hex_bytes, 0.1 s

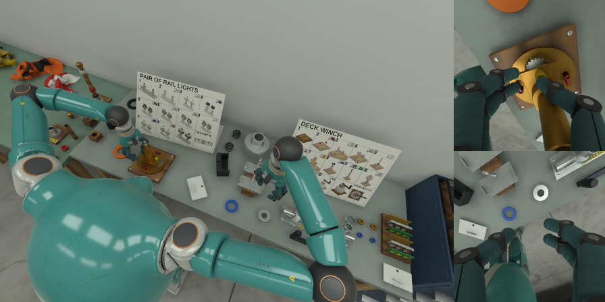R 196 694 322, 0 100 1, 68 0 -73, 38, tips 0 -28 146, 12 27 147, -12 26 146. L -314 866 547, 8 100 -3, 69 -4 72, 21, tips 0 18 143, 12 -21 147, -12 -21 147. Base. Camera 954, 7 83 56, 100 -9 0

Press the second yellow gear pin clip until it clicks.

800800800800800800B2C800800800800800800800800800801805808800800800C6A800800800800800800800800800800800800
